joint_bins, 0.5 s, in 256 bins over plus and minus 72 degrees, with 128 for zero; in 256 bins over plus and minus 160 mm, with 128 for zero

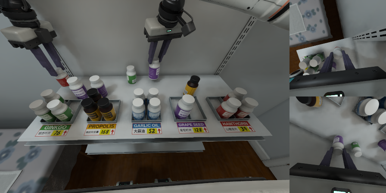R joints 112 24 -92 82 95 -84 -139, 575 -77 130, 34 11 -93, -31 95 0, 39. L joints 117 44 -105 71 -80 102 -72, 541 362 111, 2 12 -99, 99 -12 0, 36. Torso joints 343. Base. Head -3 48. Camera 149 -4 350, 67 -4 -74, -6 -100 0

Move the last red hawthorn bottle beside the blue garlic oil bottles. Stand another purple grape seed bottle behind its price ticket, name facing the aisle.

129 131 128 134 127 127 136 58 127 127 130 130 128 127 121 52 128 128 128 128 128 128
